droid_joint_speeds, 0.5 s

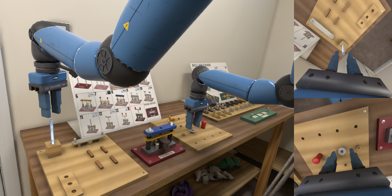R joints 0 7 86 1 -94 2, 483 -212 853, 0 1 -100, 2 100 1, 42. L joints 12 33 68 0 -102 18, 616 326 966, 0 0 -100, -50 87 0, 28. Torso joints 782. Base. Camera 2 450 1204, 74 -60 -30, -61 -79 7

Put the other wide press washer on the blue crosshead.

[0.01, 0.00, -0.04, -0.01, 0.03, -0.05, 0.56, 0.00, 0.00, 0.00, 0.00, 0.00, 0.00, 0.70, 0.000, 0.000, 0.000, 0.000]
